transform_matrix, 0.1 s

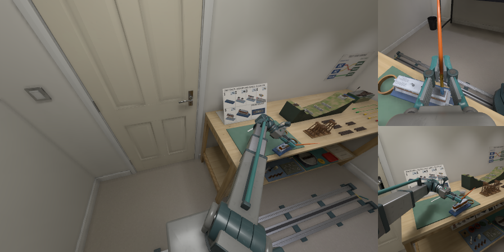R 345 -602 120, -83 -48 -29, -50 86 -1, 6. Base. Camera 34 150 756, 69 -18 -70, -25 -97 0
matrix: -0.256 -0.502 -0.826 0.345 -0.143 0.865 -0.481 -0.602 0.956 -0.005 -0.293 0.120; gripper: 0.006
base: 0.000 0.000 0.000

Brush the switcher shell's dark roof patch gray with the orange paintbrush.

matrix: -0.256 -0.501 -0.827 0.349 -0.142 0.866 -0.480 -0.619 0.956 -0.005 -0.292 0.119; gripper: 0.000
